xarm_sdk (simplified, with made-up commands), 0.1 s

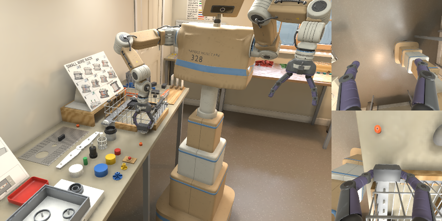R 333 -261 65, -1 -1 -100, 17 -99 0, 54, tips 0 -35 146, 0 36 146. L 370 422 397, 0 0 -100, 0 -100 0, 126, tips 0 75 146, 0 -74 147. Base. Camera 1328 375 725, -81 -40 -43, -46 89 3
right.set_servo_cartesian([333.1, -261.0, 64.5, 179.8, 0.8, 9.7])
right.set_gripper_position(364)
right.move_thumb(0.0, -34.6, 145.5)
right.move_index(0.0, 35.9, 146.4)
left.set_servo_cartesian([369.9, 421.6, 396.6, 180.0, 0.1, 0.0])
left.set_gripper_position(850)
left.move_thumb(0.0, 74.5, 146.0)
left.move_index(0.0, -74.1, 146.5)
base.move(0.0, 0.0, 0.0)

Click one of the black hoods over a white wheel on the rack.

right.set_servo_cartesian([333.0, -261.6, 59.7, 179.8, 0.8, 9.7])
right.set_gripper_position(265)
right.move_thumb(0.0, -2.8, 135.0)
right.move_index(0.0, -10.3, 127.5)
left.set_servo_cartesian([369.9, 421.5, 396.6, 180.0, 0.1, 0.0])
base.move(0.1, 0.0, 0.0)
